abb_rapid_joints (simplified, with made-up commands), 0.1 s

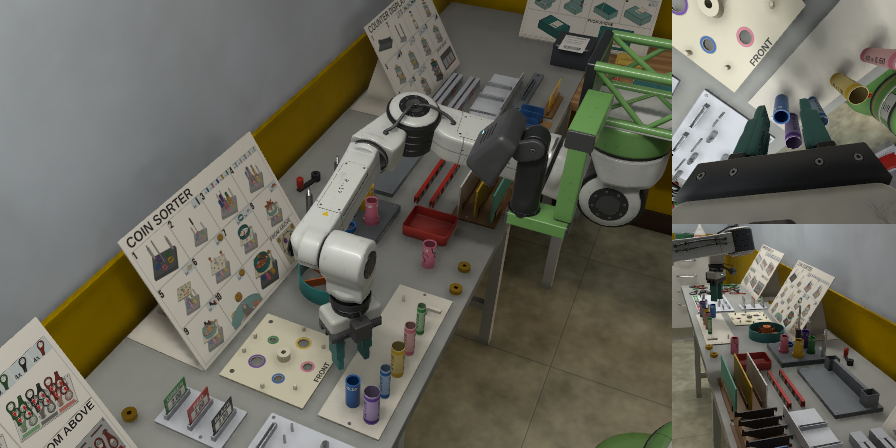R joints -2 100 -102 92 -80 78 126, 662 368 107, 0 0 -100, -57 -82 1, 40. Torso joints 337. Base. Camera 274 1164 1098, 36 -70 -62, -89 -45 -1
MoveAbsJ [-1.5,99.7,-101.9,91.5,-80.2,78.3,125.9], v10, fine, tool0;
g_MoveTo 40.2;
Set_torso [337.4];
Set_base [0.0,0.0,0.0];

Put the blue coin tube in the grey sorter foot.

MoveAbsJ [-4.6,99.6,-102.1,90.4,-80.3,77.9,130.7], v200, fine, tool0;
Set_base [0.2,-0.2,0.0];
